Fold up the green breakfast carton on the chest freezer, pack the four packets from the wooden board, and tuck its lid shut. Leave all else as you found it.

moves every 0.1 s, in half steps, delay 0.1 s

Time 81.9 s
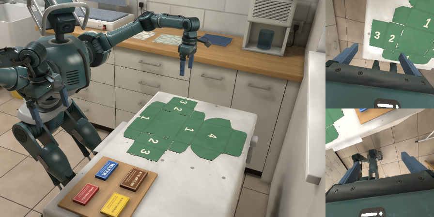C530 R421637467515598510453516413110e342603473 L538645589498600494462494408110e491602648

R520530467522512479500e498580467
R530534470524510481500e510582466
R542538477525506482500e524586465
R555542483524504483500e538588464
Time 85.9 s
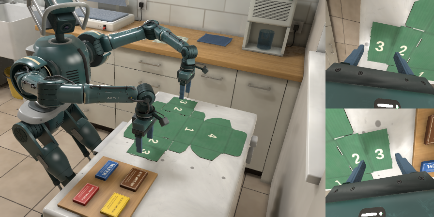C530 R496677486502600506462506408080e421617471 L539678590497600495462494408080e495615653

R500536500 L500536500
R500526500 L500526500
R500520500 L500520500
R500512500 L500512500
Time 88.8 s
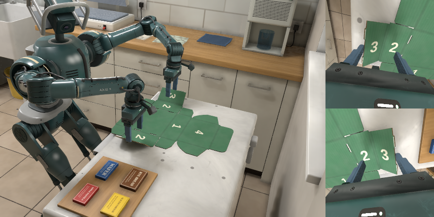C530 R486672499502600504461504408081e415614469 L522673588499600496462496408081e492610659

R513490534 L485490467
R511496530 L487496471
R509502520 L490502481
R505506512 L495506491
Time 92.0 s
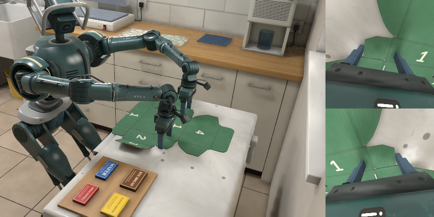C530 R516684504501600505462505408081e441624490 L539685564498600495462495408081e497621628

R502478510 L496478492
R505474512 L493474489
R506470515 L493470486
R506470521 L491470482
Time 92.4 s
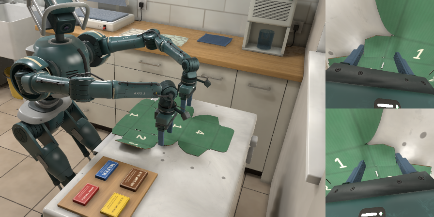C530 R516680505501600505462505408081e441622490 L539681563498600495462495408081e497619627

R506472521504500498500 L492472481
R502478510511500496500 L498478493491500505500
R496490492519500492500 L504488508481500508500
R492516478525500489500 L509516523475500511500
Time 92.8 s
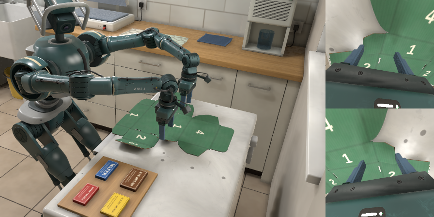C530 R517675507503600507462508408080e441620491 L538676561497600494462493408080e496617626

R489536475526500490500e466526446 L510536526474500510500e510528557
R495538488523500491500 L505538512477500509500e507528545
R502520504522500492500 L500520497478500508500e506522528
R504492514523500491500 L495494488475500511500
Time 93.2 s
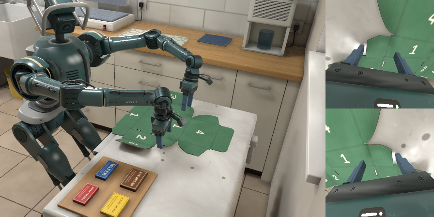C530 R515680503510596526463528411080e435625482 L540682565490596475463473411080e498622637

R504472511527500489494 L496470489473500511494
R505458512527500489500 L495458488473500511500
R507456516523500491491 L491454482477502509486
R512460526515500494500 L489462475485500506500
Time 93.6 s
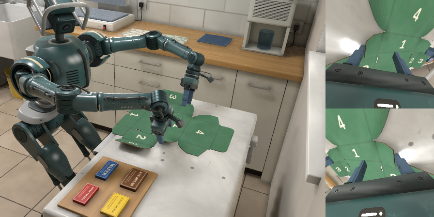C530 R516674506517589543466546418070e432628478 L539676563483589457466454418070e499625642

R513470534505500497493 L487470469496500502493
R515482541 L483482460500500500500
R517494542500500500495 L483494458500500500495
R517506542e519496524 L483506458e500496474
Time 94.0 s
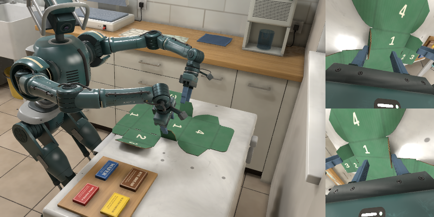C530 R518669512519587546467550420060e433627479 L536670557481587454467450420060e499624640

R517516542500500500495 L483516458500500500496e500500472
R515526536 L486524463e500506474
R513532529500500500497 L487532469500500500497e501512480
R509534520 L492534478
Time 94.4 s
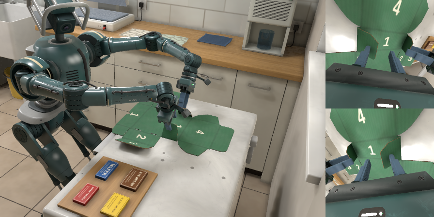C530 R522671520519587546467550420051e437627484 L533673549481587454467450420051e499624634

R507532516 L493534484
R504528511 L498528490
R502522507 L498522493
R500512503 L500514497
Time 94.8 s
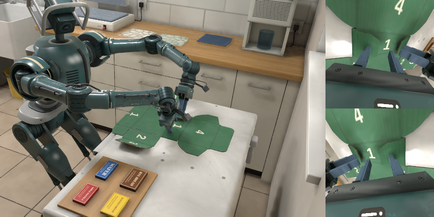C530 R524678524519587546467550420048e439630486 L531680545481587454467450420048e499627632

hold
hold
R498488496 L502486504
R495470491 L504468511
R492452478495500503500 L509452520505500497500
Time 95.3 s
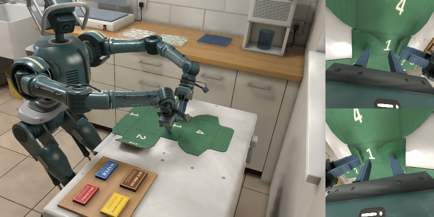C530 R524678524519587546467550420047e439630486 L531680545481587454467451420048e499628632

R489446470485500506500 L511448530514500496500
R485448462478500508500 L515448538522500492500e490452490
R481454461477500509512 L513454544523500488489
R475470480481500510500 L488468542515496481500
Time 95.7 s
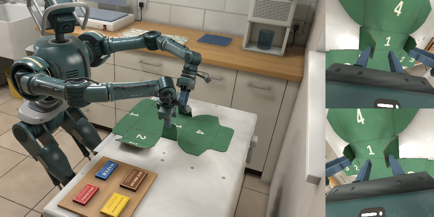C530 R521668518516591538466541416048e438624486 L534670551484591462466459416048e498621632

R472486506487500510500e495472503 L461486541508494475500
R469494521490498510526e495474503 L441498540503492471488
R469498531488498511500 L425502537504492467500
R471502541487498515530 L412506534505494465488e469448560
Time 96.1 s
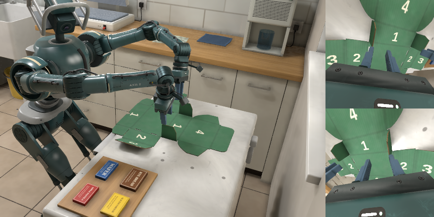C530 R516664517510595529463530412048e437617487 L529665558498595469463470412032e495611645

R479508550486498520500 L399512528508496462500e465440536
R485512555488498521521 L390518523512498460492
R493518559488498521500 L384520518515498460500
R495520556488498521512 L384520518515496460493
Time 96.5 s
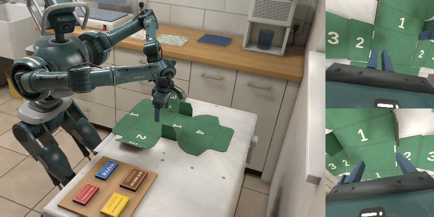C530 R511665527496598519462516409089e441615494 L508667566529592474460487409007e488600653

R497526554489498520500 L386526515512496460500
R496532549489498517507 L390534511510498459500e464448377
R498544534493498512500 L403548501508500465500e461468349
R499548517 L417556494507500469500
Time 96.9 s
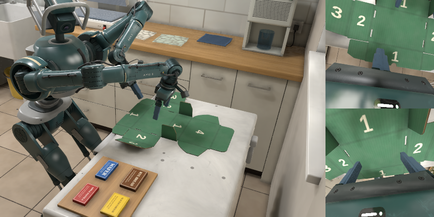C530 R510669537484598512461505408105e449619508 L487672569552583482461505408000e482588636

R501542506499500502500 L438552490503502477500
R500530503 L456540490500502484500
R500516503 L478522495501500493500
R500508500 L491510498
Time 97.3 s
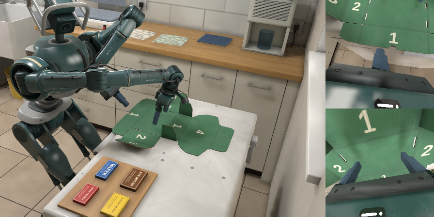C530 R510679541479597509462500408107e451623511 L471682567569570484462517409000e474589607

hold
hold
R503512503 L510522503
R503522505 L517542504
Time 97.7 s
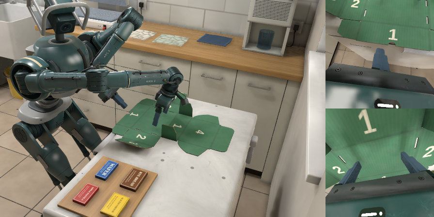C530 R510680541479597509462500408107e451624511 L470684567570570485463518409000e473590604

R502528504 L520546501
R499522502 L519534495
R500518500 L523520491
R500522500500500503503e502504504 L527506489e505498509
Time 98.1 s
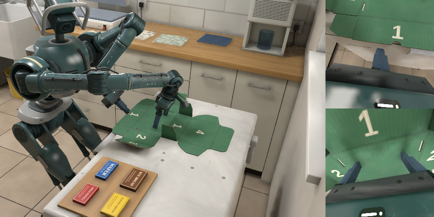C530 R510684542480598509462500408107e451626511 L473692567570570485463518409000e476596601

R500524500 L520486491496500502500e501482524
R498526499 L510468498492502504500
L504456498492502504500
L507450495490500502500
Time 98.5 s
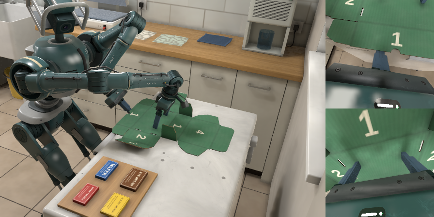C530 R511684542479597509462501408109e452625512 L477690566569570482462515409000e477593605

L513448490487500503500
L520448488486500501500
L530452486486500501500
L536458485484500500500e501482552
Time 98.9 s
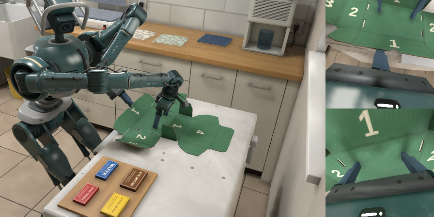C530 R511684542479597509462500408109e451625512 L479679565568570477462506408000e478588617

L542464483483500499500
L546470481484500497500
L551482479484500497500
L553490479484500500500
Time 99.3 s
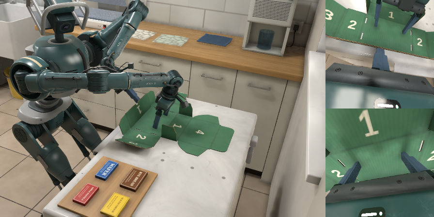C530 R511684542480597509462500408109e451625512 L486672561568567469461496408000e479586627

L556502482486498501500e518518525
L555512483490500502500
L551522482496500502500
L545528486
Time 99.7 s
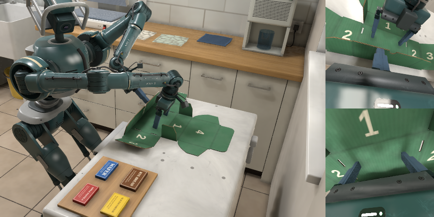C530 R511684542480597509462501408109e451625512 L496671558568563463462487409000e483589632

L537532486
L529532490
L522530492e510516485
L522534492
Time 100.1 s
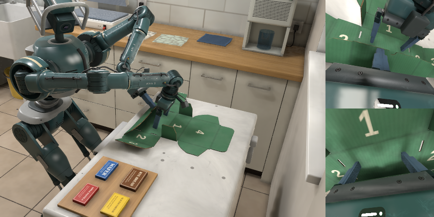C530 R511684542480598509462500408109e451625512 L503675555567563462462486409000e486594631

R498526499500500503500 L522536492
L521538494e519532495
hold
L513534497
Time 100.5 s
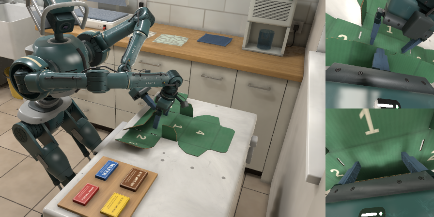C530 R511684542481598509462501408110e451625512 L504677554568562462462486409000e487596631

hold
hold
hold
hold
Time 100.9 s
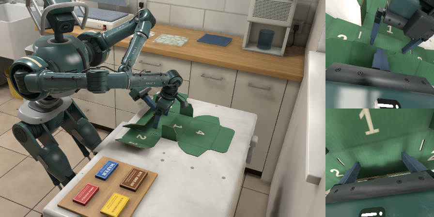C530 R511684542481598509462501408110e451625512 L505677554569562462461486409000e488597631

R498524499 L503510503501500506500
L492490509499500507500
R498522499 L477470522495500512500
R497514497499502502492 L462456536494498516520
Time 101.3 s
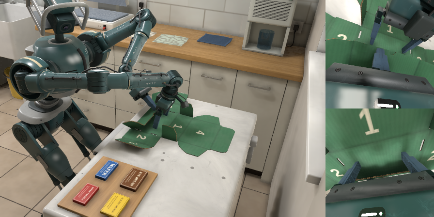C530 R511684542480598509462501408110e451625512 L505677554567563461462484409000e488597633

R494484495499510502500 L456456547493486521500e473462558
R485446487498518499491 L457460552494472523532e469462544
R473410476497530495500 L463462558494462523500e471470541
R460402464494542492500 L470466561492456525519e476478545
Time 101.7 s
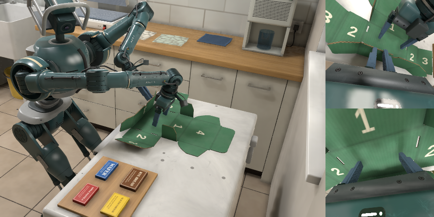C530 R509679541481598509456500410096e450622509 L497668563562570464473475407021e483590644

R447424451491550492500 L489476561493454528500e483490546
R439446439492554491500 L505482556493454528500e489498545
R434462435492558491500 L518488551493454528500e493506543
R434470438492558491494 L522492546493454528503
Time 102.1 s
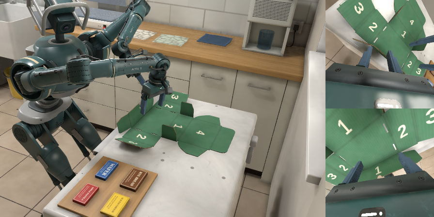C530 R499663531490599509429499430096e437607493 L494661576557579479509468406040e479587654

R440480450491558492500 L521496541493454528500
R444492464491558492488 L518498535492456525505
R448502478492556491500 L513504529492456525500
R452508486492556491480e448472481 L508508522491454526508
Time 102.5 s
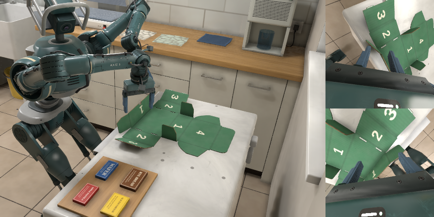C530 R487658521499600505408501460096e421600480 L498660584547588490541468414047e479590661

R454514493492558491500e457470493 L503512515493454528500
R454518499491558492483 L498514509494456526507
R457518498491554492500 L496516505494458523500
R462516499494548492497 L496514502492462522503e505504494
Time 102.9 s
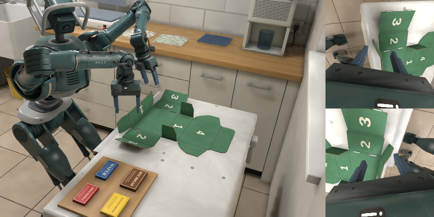C530 R477660519507600498400507500072e411594478 L499662588531595498572475435060e480593662

R470512499495538493500 L496512502495470519500e504504498
R479508501495528496500 L497508500497478513500
R490504500497516497500 L499506502498488506500
hold
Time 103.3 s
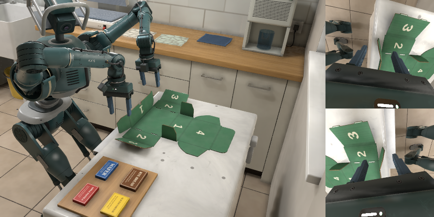C530 R470663519511599490406513533066e407591478 L498664588516599500589486457066e482594661

L500500500
R500502500
hold
hold
